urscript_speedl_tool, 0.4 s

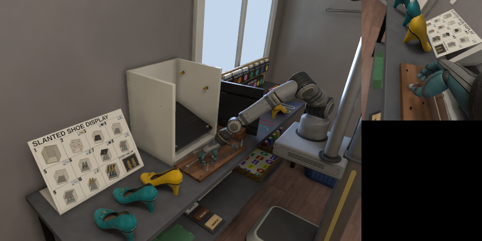R 138 707 968, 0 100 0, -100 0 -6, 24, tips 13 21 104, 20 57 105, 6 58 106. Base. Camera 773, 1 45 89, 100 -2 0

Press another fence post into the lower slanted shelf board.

speedl(in_tool([-0.002, 0.000, 0.059, 0.00, 0.00, 0.00]), a=5)
rq_move(178)
set_thumb([0.000, 0.000, 0.000])
set_index([0.000, 0.000, 0.000])
set_middle([0.000, 0.000, 0.000])
set_base([0.000, 0.000, 0.000])
